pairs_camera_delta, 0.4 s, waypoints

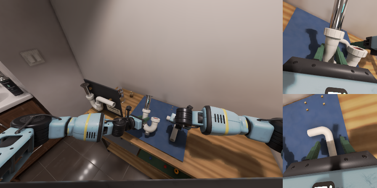R 241 197 614, 22 44 87, 86 33 -39, 65. L 26 159 628, 68 -4 73, 73 14 -67, 35. Base. Camera 1448, 0 -77 -64

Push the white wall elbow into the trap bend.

R: position x=+3 y=+11 z=+20 rotation rx=-0.1 ry=-0.2 rz=-0.7 grip=-13 | L: position x=+0 y=+0 z=-1 rotation rx=+0.3 ry=+0.1 rz=-0.1 grip=-10 | base forward=+0 left=+0 turn_left=+0.0
